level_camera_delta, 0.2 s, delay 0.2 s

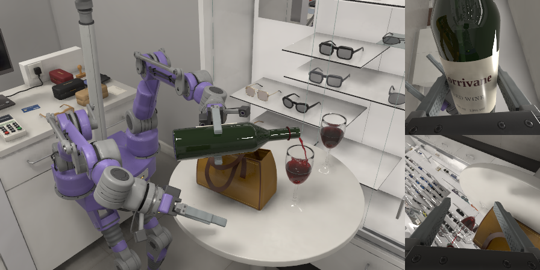R 4 617 624, 88 48 4, -37 61 70, 80. L 20 466 709, 3 -3 -100, 0 -100 3, 71. Camera 1803, -2 53 85, 100 3 0

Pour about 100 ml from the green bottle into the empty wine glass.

R500500500 L501497501503500481490
